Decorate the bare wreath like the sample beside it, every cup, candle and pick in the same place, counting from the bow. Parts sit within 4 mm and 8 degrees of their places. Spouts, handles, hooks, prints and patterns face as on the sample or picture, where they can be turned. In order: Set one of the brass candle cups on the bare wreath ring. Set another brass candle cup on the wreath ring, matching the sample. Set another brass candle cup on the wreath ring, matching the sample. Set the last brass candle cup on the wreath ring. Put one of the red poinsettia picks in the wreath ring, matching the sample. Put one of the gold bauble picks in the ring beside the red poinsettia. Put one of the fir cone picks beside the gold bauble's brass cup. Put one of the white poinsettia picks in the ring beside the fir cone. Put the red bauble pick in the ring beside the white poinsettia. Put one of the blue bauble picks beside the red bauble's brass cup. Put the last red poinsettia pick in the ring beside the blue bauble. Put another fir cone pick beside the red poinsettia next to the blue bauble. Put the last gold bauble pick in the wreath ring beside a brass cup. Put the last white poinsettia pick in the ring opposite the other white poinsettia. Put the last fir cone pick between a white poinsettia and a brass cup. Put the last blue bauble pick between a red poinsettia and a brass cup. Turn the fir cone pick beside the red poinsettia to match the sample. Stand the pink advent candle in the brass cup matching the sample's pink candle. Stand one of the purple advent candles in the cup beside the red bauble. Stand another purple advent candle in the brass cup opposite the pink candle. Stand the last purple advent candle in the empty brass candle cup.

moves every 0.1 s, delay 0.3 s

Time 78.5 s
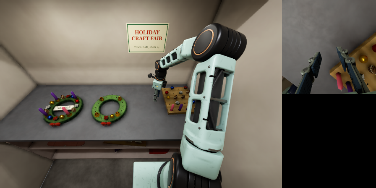C546 R539651390500600500546500589046e554529322

R551501519500507500500
R551501519501507499500
R549502518501506499500
R538502514500504500500
R526502510500503500500
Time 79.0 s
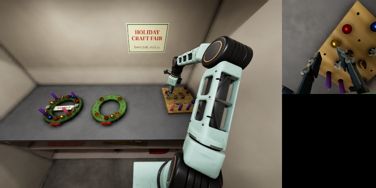C546 R568652401500600500558500582046e567539325

R513501505
R504500502501500499500
hold
hold
R500511500
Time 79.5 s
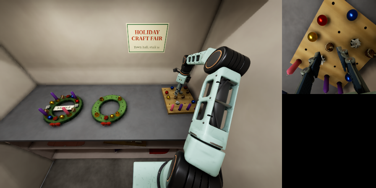C546 R580653405500600500561500579046e571545327

R500521500
R500528500
R500528500
R500524500
R500518500
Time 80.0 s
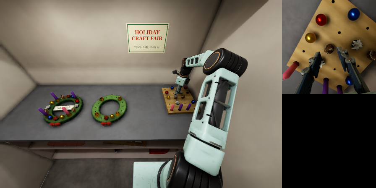C546 R580660405500600500561500579046e572548329

R500509500
hold
hold
R500499500500500500475
hold
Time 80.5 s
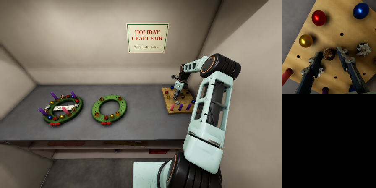C546 R580668405500600500561500579046e572552331

hold
hold
hold
hold
hold
hold
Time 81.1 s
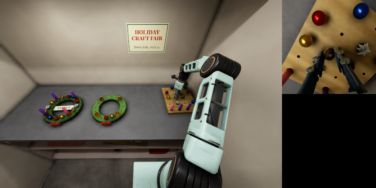C546 R580668405500600500561500579029e572552331

R500491500
R500479500
R498467499
R493462498500499500500
R480461495500494500500
R466468490499489500500
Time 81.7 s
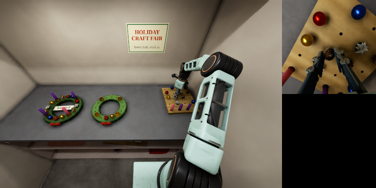C546 R580662405500600500561500579029e571547329

R455480487499487500500
R450491486499486500500
R448497485499485500500
R447499485500485501500
R447500485500485501500e486491496
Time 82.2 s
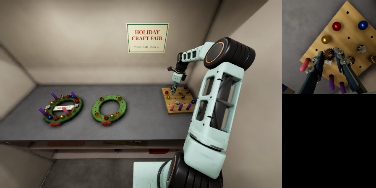C546 R564646401500600500548499588029e563534323

R449500486500486500500e486493498
R448500485499486500500
R448500485499485501500
R448500485500485501500
R447500485500485500500
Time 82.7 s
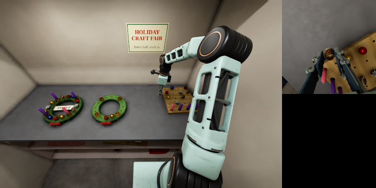C546 R535645393501600500521499598029e554529321

R448500485500486500500
R448500485500486501500
R449500485500486501500
R448500485500485500500
R448500485500485500500
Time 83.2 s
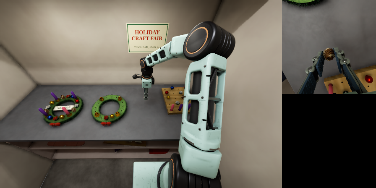C546 R507646384500600500493500600029e543527322

R448499485500485501500
R450499486500486501500
R452500486500488500500
R462501489500492500500
R474500493500495501500
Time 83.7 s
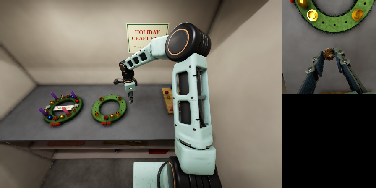C546 R478645376500600500466500594029e530530324

R488500496
hold
R500500500
hold
R500501501
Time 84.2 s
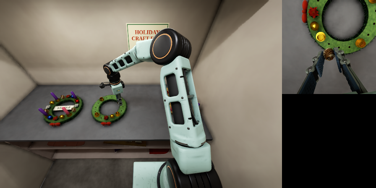C546 R463646372500600500455500589029e523532325

R500510501
R500521501
R500530500500499499500
R501534500e496517512
R500528500
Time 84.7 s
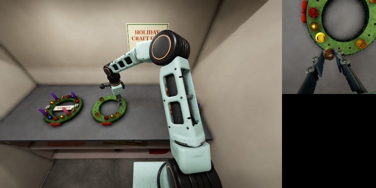C546 R463650372499600500455500589029e523534327

R500518500
R500512500
R500512500
R500508500
hold
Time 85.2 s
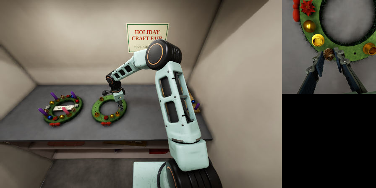C546 R463663372500600500454500589029e520541332

hold
R501507500
R500511500
R500514501
R500513501
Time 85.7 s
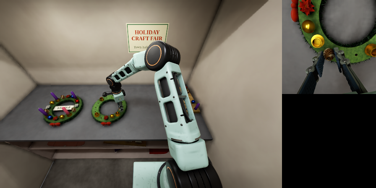C546 R463665372500600500454500589029e520542332

R500509500
hold
R500506500
R500504500
hold
hold
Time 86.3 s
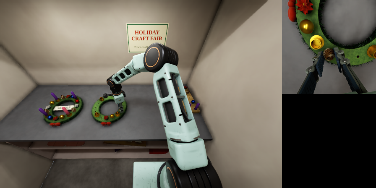C546 R463667372500600500455500589029e519543333

R500502500500500500524
R500500500
hold
hold
hold
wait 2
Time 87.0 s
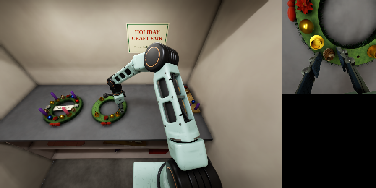C546 R463667372500600500455500589053e519543333

hold
R500490500
R501478501
R505467502
R512463504500502500500
R528469510500506501500
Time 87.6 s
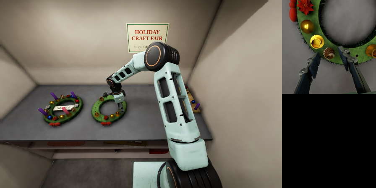C546 R463663372500600500454500589053e520541331

R543480516501510501500
R551491519501514502500
R552498520501515502500
R552501520501515502500
R552502520501514501500
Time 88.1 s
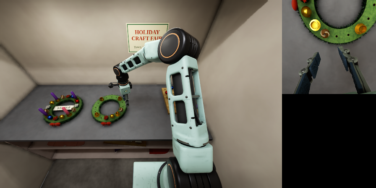C546 R480649378498600502468498595053e533531325

R553502519501514501500
R552502520501515502500
R553501520501515502500
R553501519500514502500
R553501519500515502500e527508500
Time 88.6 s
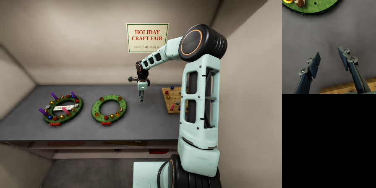C546 R509650389495600505496495600053e547529323

R553502520501515502500
R552502520501515502500
R552501520501515502500
R553502519501514502500
R552502519500514503500
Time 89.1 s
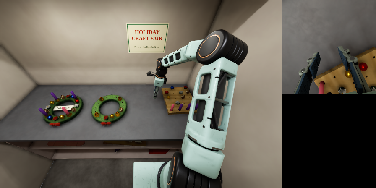C546 R538650400492599507523495597053e561534323

R553501520500515503500
R552501519500515502500
R552502519501514502500
R552502520501514503500
R552502519500514503500
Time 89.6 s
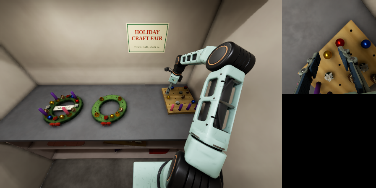C546 R567651410490599509550497587053e572543326

R549502518500513502500
R539502514500509501500
R527501510501505500500
R513501505
R504500502
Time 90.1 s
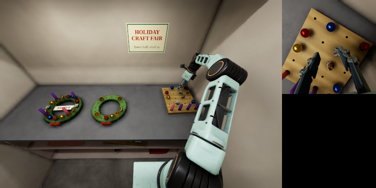C546 R593652420487598511568501573053e580559330

R500500501500500500500
hold
hold
R500510500
R500521500
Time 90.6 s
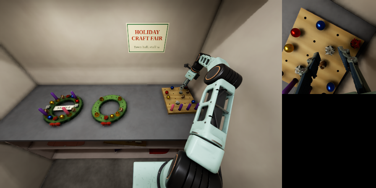C546 R596652421487598512570500572053e581563331

R500529500
R500529501
R500524500
R500517500
R500509500
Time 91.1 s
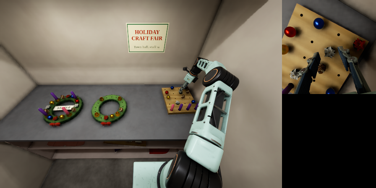C546 R596663422487598512570500572053e581568333

hold
hold
hold
R501500500500500500478
hold
hold
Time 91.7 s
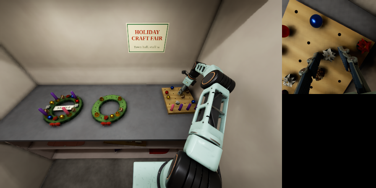C546 R596668422487598512570500572053e581571334

hold
hold
hold
R499500500500500500492
hold
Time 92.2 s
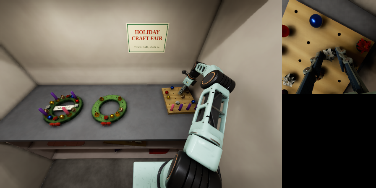C546 R596668422487598512570500572038e581571334

R500500500
hold
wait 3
R500490500
R499479500
R498466499
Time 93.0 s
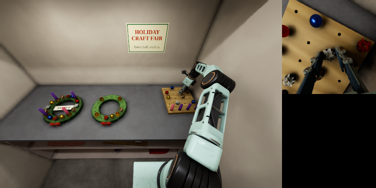C546 R596668422487598512570500572037e581571334

R493461497500502500500
R480462494500508500500
R467468491500513500500e488455486
R457480488499517500500e483457486
R453491486499518500500
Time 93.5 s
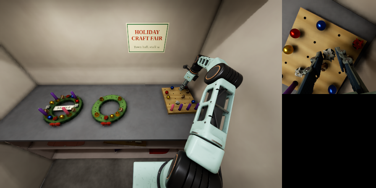C546 R592651420488598514573499568037e579557330

R451498486499518501500
R450499486499519501500
R451499486500519500500
R452499486500518500500
R451500485500518501500
